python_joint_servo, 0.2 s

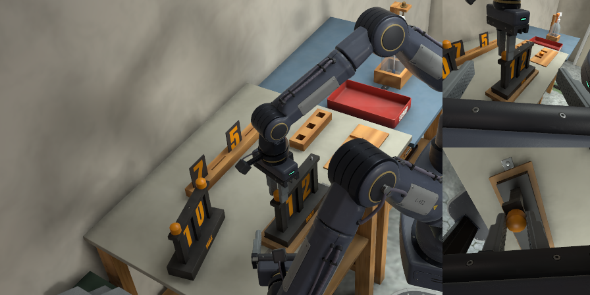R joints -46 60 -5 67 -11 68 168, 457 153 167, -1 0 -100, 87 -49 0, 25. L joints 32 30 -27 99 56 106 28, 373 334 240, 29 -95 -12, -96 -29 0, 110. Torso joints 576. Base. Camera 56 1143 1259, 36 -67 -65, -92 -37 -13
right.servo_j([-0.797, 1.040, -0.084, 1.166, -0.194, 1.190, 2.926])
right.gripper.move(0.025)
left.servo_j([0.566, 0.530, -0.478, 1.732, 0.976, 1.856, 0.494])
left.gripper.move(0.110)
torso.move(0.576)
base.move(0.000, 0.000, 0.000)

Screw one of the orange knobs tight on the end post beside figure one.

right.servo_j([-0.796, 1.040, -0.083, 1.165, -0.196, 1.192, 2.919])
right.gripper.move(0.037)
